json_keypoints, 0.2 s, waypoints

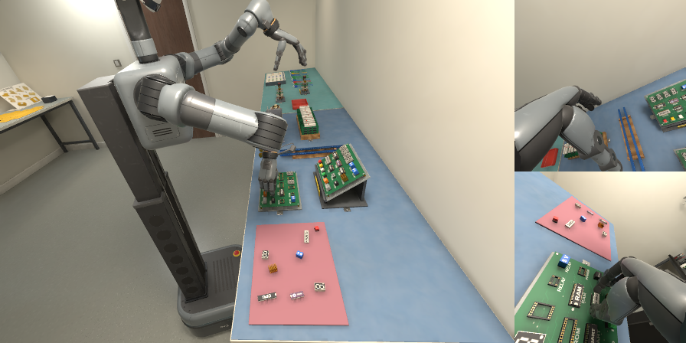R 376 -125 889, 1 0 -100, -55 -83 0, 10, tips 16 27 124, 25 63 125, 6 44 68, -13 41 60. L 551 95 1322, 0 0 -100, -100 0 0, 96, tips 17 13 122, 29 -106 123, 6 -107 125, -18 -107 121. Base. Camera 221 -877 1509, 11 82 -56, 97 -22 -12
{"right": {"points": [375.0, -124.7, 1008.7, 383.9, -112.7, 888.7, 367.6, -137.3, 888.7], "thumb": [16.1, 27.4, 123.9], "index": [24.9, 62.9, 125.3], "middle": [5.6, 44.0, 67.7], "ring": [-13.3, 41.1, 60.3]}, "left": {"points": [551.4, 95.1, 1442.3, 493.3, 95.0, 1322.3, 609.3, 95.0, 1322.3], "thumb": [16.9, 12.7, 122.0], "index": [29.1, -106.0, 123.5], "middle": [5.6, -106.9, 124.6], "ring": [-18.0, -107.0, 121.0]}, "base": [0.0, 0.0, 0.000]}

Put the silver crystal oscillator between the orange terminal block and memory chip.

{"right": {"points": [375.1, -125.9, 1012.7, 385.2, -110.8, 892.9, 366.3, -139.2, 892.5], "thumb": [16.1, 23.9, 123.9], "index": [24.9, 66.5, 125.3], "middle": [5.6, 44.0, 67.6], "ring": [-13.1, 40.1, 61.5]}, "left": {"points": [551.5, 94.5, 1443.0, 493.5, 94.4, 1323.0, 609.5, 94.5, 1323.0]}, "base": [-0.1, 0.0, 0.001]}
